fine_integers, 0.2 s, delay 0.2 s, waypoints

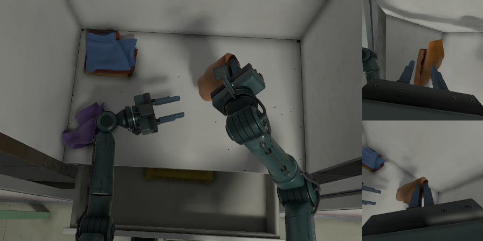R 588 -96 1158, 84 6 -54, 43 -67 60, 7. L 553 28 935, 29 -96 -5, 96 29 1, 41. Base. Camera 237 15 1916, 27 0 -96, 5 -100 1
58847,-9592,115757,22707,10417,12680,665,55304,2751,93494,10252,13677,-9630,4115,0,0,0

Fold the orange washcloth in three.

58757,-9613,115837,22676,10444,12670,484,54857,-594,93446,9597,13287,-9778,4115,-20,0,0
